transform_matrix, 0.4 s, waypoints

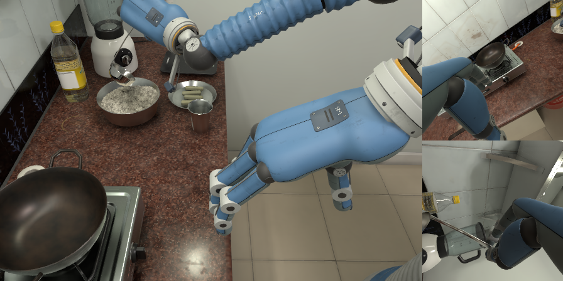R 1036 -547 324, 19 -93 -32, 77 -6 63, 0, tips 27 60 197, 38 83 199, 7 84 198, -22 85 192. L 716 105 312, 0 0 -100, -100 0 0, 154, tips 27 17 196, 37 -167 198, 7 -168 200, -22 -169 194. Camera 829 437 749, 0 -73 -69, -100 -1 1
right matrix: 0.604 0.774 0.190 1.036 0.365 -0.057 -0.929 -0.547 -0.708 0.631 -0.316 0.324; gripper: 0.000; thumb: 0.027 0.060 0.197; index: 0.038 0.083 0.199; middle: 0.007 0.084 0.198; ring: -0.022 0.085 0.192
left matrix: 0.001 -1.000 -0.003 0.716 -1.000 -0.001 0.002 0.105 -0.002 0.003 -1.000 0.312; gripper: 0.154; thumb: 0.027 0.017 0.196; index: 0.037 -0.167 0.198; middle: 0.007 -0.168 0.200; ring: -0.022 -0.169 0.194

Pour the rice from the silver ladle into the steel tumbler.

right matrix: 0.624 0.708 0.330 1.035 0.560 -0.111 -0.821 -0.567 -0.545 0.697 -0.466 0.297; thumb: 0.028 0.081 0.189; index: 0.037 0.069 0.194; middle: 0.007 0.078 0.195; ring: -0.022 0.083 0.192
left matrix: 0.001 -1.000 -0.001 0.716 -1.000 -0.001 0.001 0.105 -0.001 0.001 -1.000 0.312
